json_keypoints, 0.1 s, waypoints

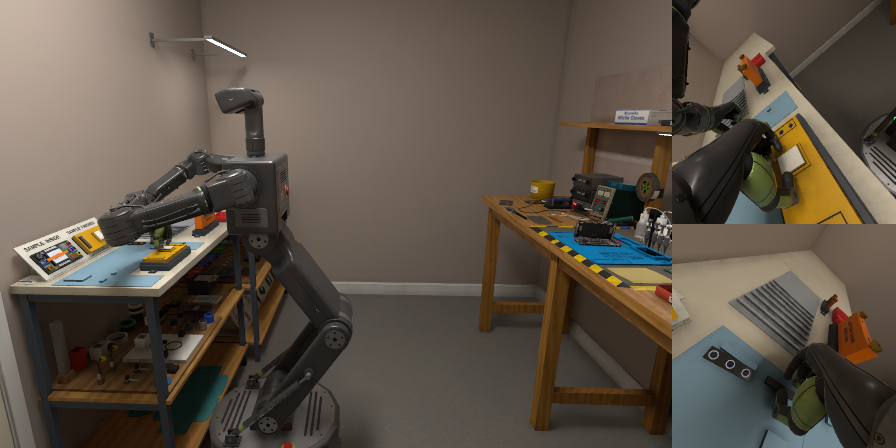R 507 -217 8, 0 0 -100, 4 -100 0, 7, tips 17 31 107, 18 63 108, 6 44 74, -10 40 66, -21 39 60. L 384 -17 48, 0 0 -100, 5 100 0, 19, tips 17 -23 107, 17 -71 108, 6 -43 74, -10 -41 66, -21 -40 59. Base. Camera -300 1425 518, 4 -97 -25, -100 -4 -1
{"right": {"points": [507.0, -217.6, 128.4, 506.8, -204.0, 8.4, 507.9, -230.8, 8.4], "thumb": [17.2, 31.4, 106.6], "index": [17.8, 62.7, 107.6], "middle": [6.4, 43.8, 74.4], "ring": [-9.9, 40.4, 65.9], "little": [-21.3, 38.8, 59.9]}, "left": {"points": [384.7, -16.9, 168.5, 385.2, 2.7, 48.4, 383.3, -36.7, 48.5], "thumb": [16.9, -22.6, 106.5], "index": [16.9, -70.7, 107.7], "middle": [6.3, -43.3, 74.2], "ring": [-9.8, -40.6, 65.7], "little": [-21.2, -39.5, 58.9]}, "base": [0.0, 0.0, 0.000]}

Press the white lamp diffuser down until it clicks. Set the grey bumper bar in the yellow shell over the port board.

{"right": {"points": [506.3, -216.4, 124.3, 505.6, -203.5, 4.3, 506.8, -229.5, 4.3], "thumb": [17.1, 31.4, 106.6], "index": [17.2, 62.4, 107.2], "middle": [6.4, 44.0, 74.6], "ring": [-9.9, 40.1, 65.4], "little": [-20.8, 38.9, 60.3]}, "left": {"points": [374.5, -35.4, 170.4, 375.1, -18.9, 49.9, 373.1, -58.5, 51.0], "thumb": [16.5, -22.1, 106.6], "index": [16.3, -69.8, 107.5], "middle": [6.3, -43.3, 74.4], "ring": [-9.9, -40.6, 65.9], "little": [-20.8, -39.6, 59.3]}, "base": [-0.3, -0.2, 0.000]}
